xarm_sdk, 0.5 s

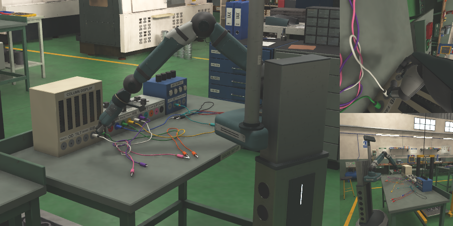R 438 521 90, 64 -5 -77, -28 91 -29, 14, tips 17 26 106, 18 67 108, 6 44 74. Base. Camera -1449 1367 767, 82 -50 -28, -52 -85 0
arm.set_servo_cartesian([437.8, 520.9, 89.6, -159.2, 34.8, -150.7])
arm.set_gripper_position(123)
arm.move_thumb(17.2, 26.5, 106.4)
arm.move_index(17.6, 67.2, 107.8)
arm.move_middle(6.0, 43.6, 74.3)
base.move(0.0, 0.0, 0.0)

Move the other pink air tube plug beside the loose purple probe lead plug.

arm.set_servo_cartesian([315.8, 543.0, 80.4, -180.1, 15.0, -186.3])
arm.set_gripper_position(124)
arm.move_thumb(17.2, 26.3, 106.4)
arm.move_index(17.6, 67.0, 107.8)
arm.move_middle(5.7, 43.5, 74.1)
